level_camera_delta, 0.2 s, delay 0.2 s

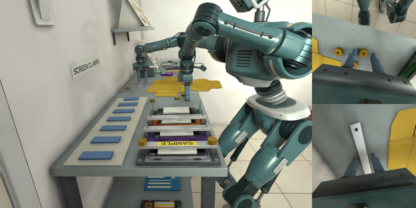R -117 322 1432, 1 100 0, 99 -1 -12, 40. L 138 322 997, 1 100 2, -9 2 -100, 41. Base. Camera 343, -2 34 94, 100 7 0

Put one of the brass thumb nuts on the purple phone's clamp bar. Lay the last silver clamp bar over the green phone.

R500510500500500500472 L500510500500499500474 B500500500
